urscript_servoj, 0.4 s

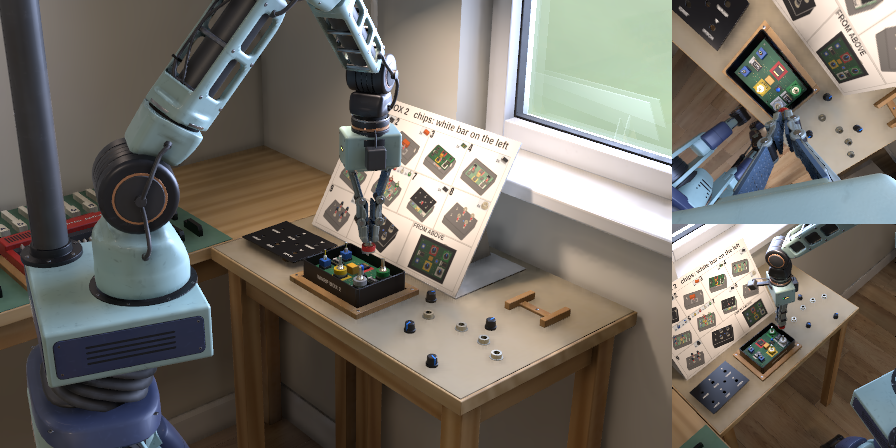R joints 4 33 35 109 -26 46 -35, 453 191 942, 0 0 -100, 99 -17 0, 4. Torso joints 383. Base. Camera -163 -1256 1650, 33 85 -41, 93 -36 0
servoj([0.0635, 0.5846, 0.6155, 1.8954, -0.4543, 0.8088, -0.6036])
rq_move(248)
set_torso([0.383])
set_base([0.000, 0.000, 0.0000])

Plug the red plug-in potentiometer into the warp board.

servoj([-0.1268, 0.7424, 0.5469, 1.7308, -0.5018, 0.8069, -0.3528])
rq_move(255)
